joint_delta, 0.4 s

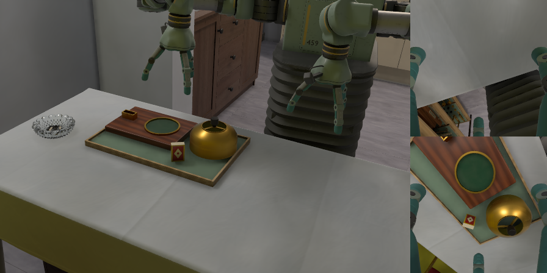R joints 97 68 -80 114 -132 128 74, 431 -378 945, 8 -5 -100, -29 96 -7, 142, tips 0 -82 147, 71 41 147, -71 41 147. L joints 103 19 -92 103 -113 108 -41, 451 34 931, 0 0 -100, 0 -100 0, 142, tips 0 82 147, 71 -41 147, -71 -41 147. Torso joints 264. Base. Camera 1477 53 1408, -83 -26 -49, -32 95 4

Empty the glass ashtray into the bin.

R499581450431458345125500 L500500500500500500499500 B500500500
